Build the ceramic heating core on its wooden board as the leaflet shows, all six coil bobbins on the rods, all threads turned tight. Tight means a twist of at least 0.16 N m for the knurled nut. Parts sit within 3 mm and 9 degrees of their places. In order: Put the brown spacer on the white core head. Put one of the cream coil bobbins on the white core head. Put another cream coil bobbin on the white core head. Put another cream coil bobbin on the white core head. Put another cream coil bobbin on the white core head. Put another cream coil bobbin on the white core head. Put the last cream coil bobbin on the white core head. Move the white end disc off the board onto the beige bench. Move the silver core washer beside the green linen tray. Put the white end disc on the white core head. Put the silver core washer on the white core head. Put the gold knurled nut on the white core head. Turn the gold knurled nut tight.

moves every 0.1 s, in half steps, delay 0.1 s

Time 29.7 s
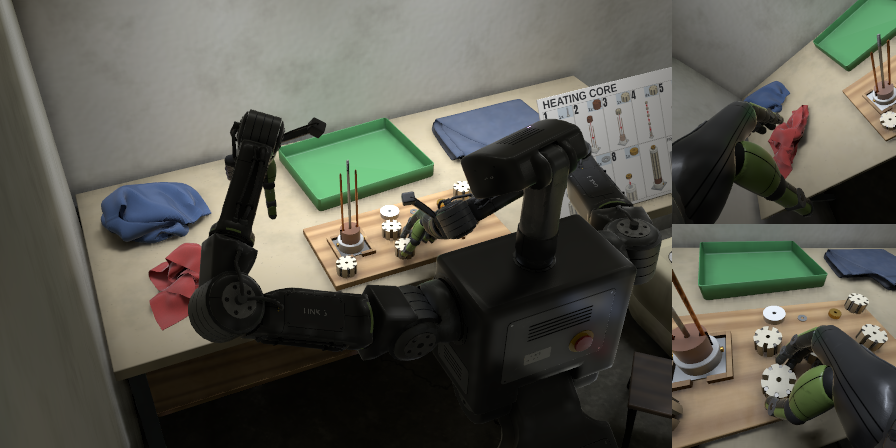C538 R526784591451587510519500598042t515517625i524574626m506574626r490540566l478539559e612736596 L456713543500600500537500407096t515512623i521394624m504394625r487393622l472396602e451696453

R501496498t503535490i498483496m500484494
R501482498500498500500t503533490r500500497
R502462501t503534489i498481495m499482494r500500497l501501497
R499436504500496500500
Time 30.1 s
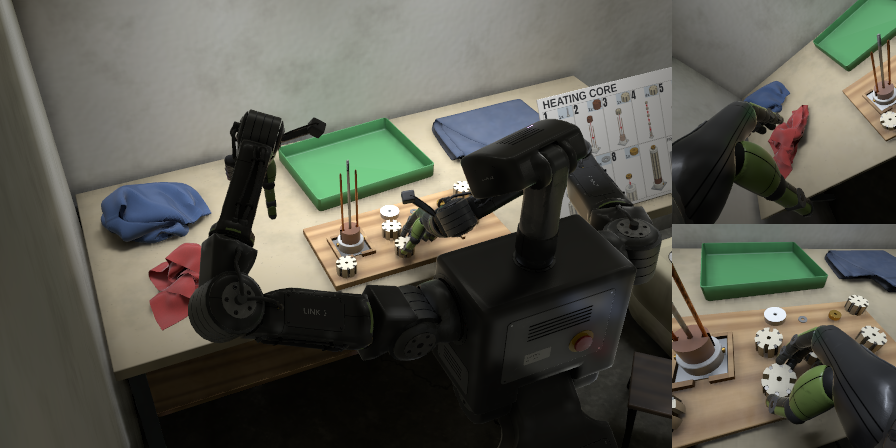C538 R526780591451587509519500598038t515520624i524573625m506573625r490540562l479539556e612734597 L456713544500600500537500407096t515512623i521394624m504394625r487393622l472396602e451696453

R494416505500490500500r500500497
R487400508500486500500r500501497l500500498e510444500
R483394510500482500500e510438497
R481390513502480501500e509440494
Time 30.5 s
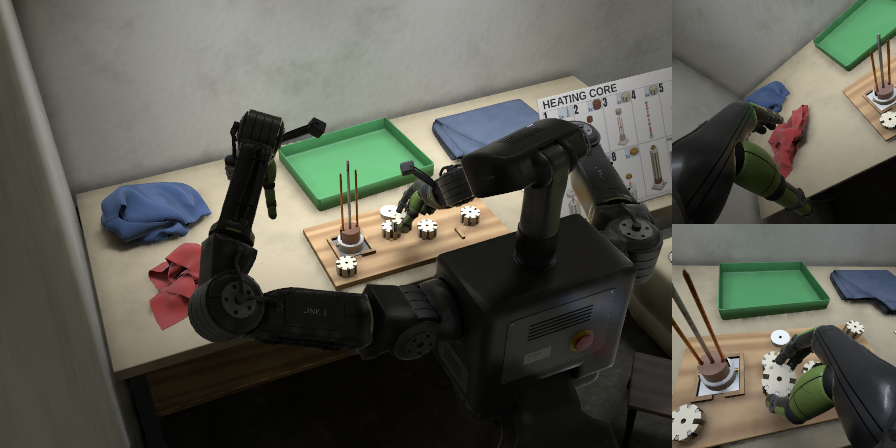C538 R524763593450587505511500599038t515520624i524573625m505573625r490541559l479540553e614727597 L456713543500600500537500407096t515512623i521394624m504394625r487393622l472396602e451696452

R478392513500480500500r500501498l500501498e505450494
R474390516500478500500e497450490
R472392514500478500500e493452490
R471396513502478501500r499501499l500501499e487456488
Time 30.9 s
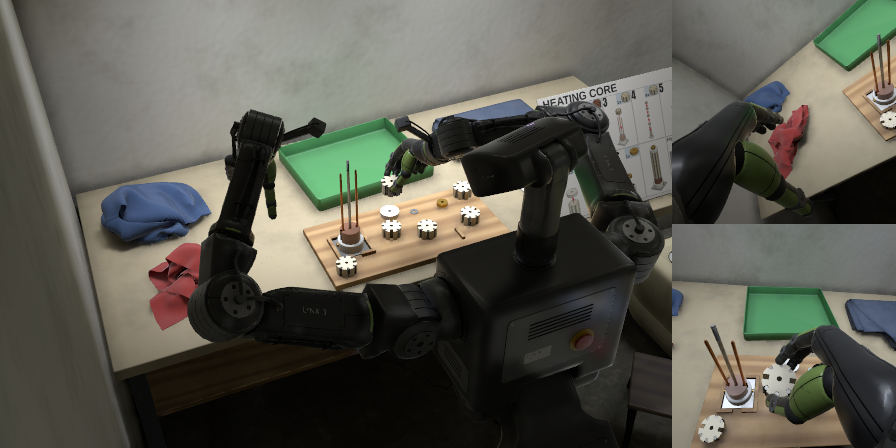C538 R517737596451587496493500600038t515520624i524573625m505573625r490542557l479541551e614712595 L456713543500600500537500407096t515512623i521394624m504394625r487393622l472396602e451695452

R467404511502478501500
R470428508500482500500
R476454502499488502500
R486478499
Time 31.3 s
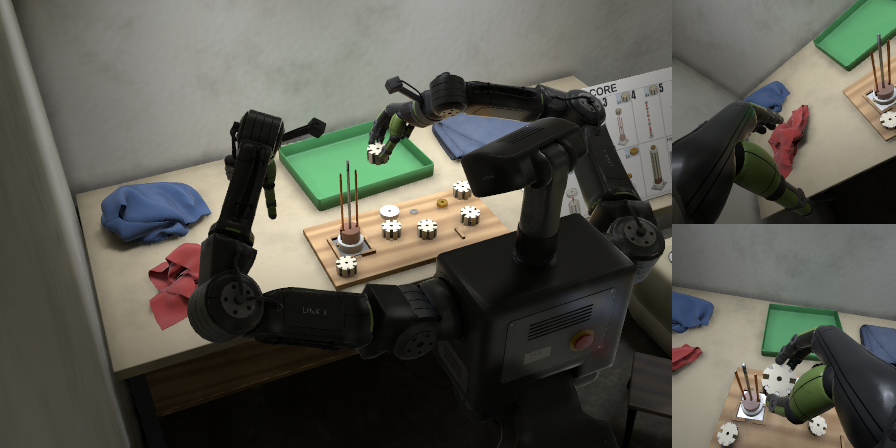C538 R511722598452587490481501598038t515520624i524573625m505573625r490543556l478541551e611707593 L456713543500600500537500407096t515512623i521394624m504394625r487393622l472396602e451696452

hold
R503498500502500501500
hold
R501498498
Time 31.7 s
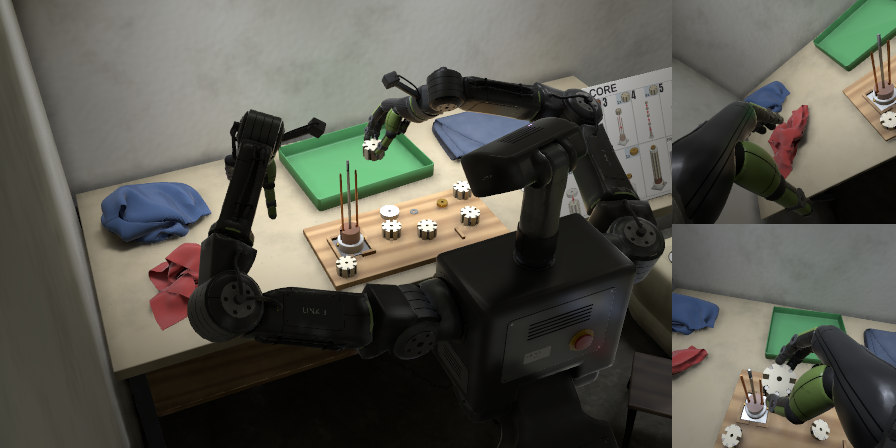C538 R510721598451587490479500598038t515520624i524573625m505573625r490543556l478541551e609706592 L456713544500600500537500407096t515512623i521394624m504394625r487393622l472396602e451696452

R487498501
R472498502502502501500
R453500503
R445500504
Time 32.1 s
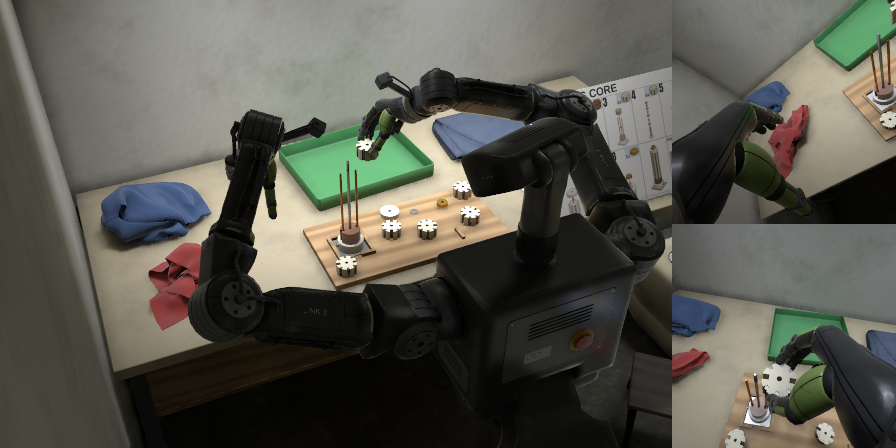C538 R503721598451587490480499598038t515520624i524573625m505573625r490543556l478541551e603706591 L456713544500600500537500407096t515512623i521394624m504394625r487393622l472396602e451696452

R456502503502500501500
R474506498
R490508497
R501512498
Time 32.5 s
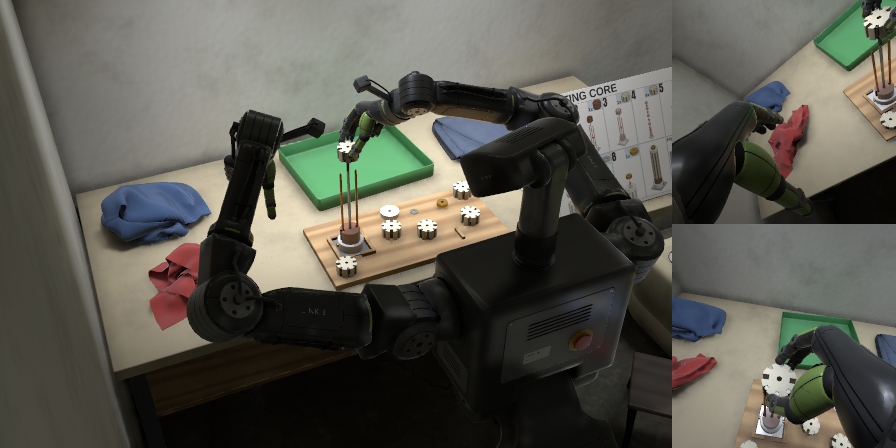C538 R496722599451587491480499598038t515520624i524573625m505573625r490543556l478541551e597706590 L455713543500600500537500407096t515512623i521394624m504394625r487393622l472396602e451695452

R504512498e502502501
R503512500e502500501
hold
hold
